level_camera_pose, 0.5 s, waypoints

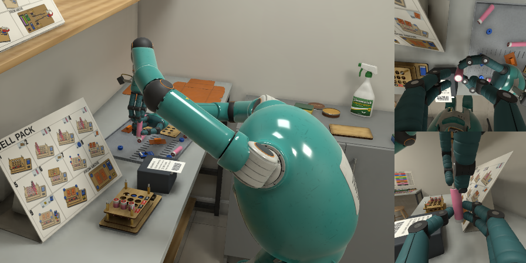R -162 717 1562, -49 -1 -87, -87 -1 49, 13, tips 0 -19 145, 12 11 147, -12 12 146. L -163 657 1559, -2 100 -7, 29 8 95, 33, tips 0 26 145, 12 -25 147, -12 -24 147. Base. Camera 858, 2 41 91, 100 -6 0
R459679641451499413413499549013t500500500i500500500m500500500 L459664640498600493529508595033t500500500i500500500m500500500 B500500500

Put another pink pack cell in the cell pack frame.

R459679640451499413413499549000t500512496i500491497m500492497 L460668639498600493528508596018t500492500i500509500m500509500
